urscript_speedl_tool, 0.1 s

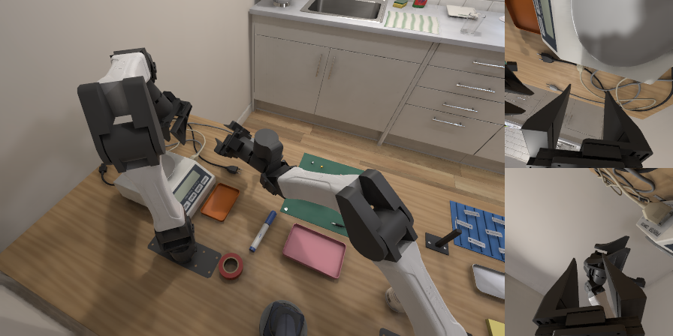R -90 490 551, -77 -10 62, -54 61 -58, 45. L -237 507 539, 30 93 22, -88 18 43, 60. Camera 641, 0 76 64, 100 0 0

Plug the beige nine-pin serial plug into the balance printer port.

halt
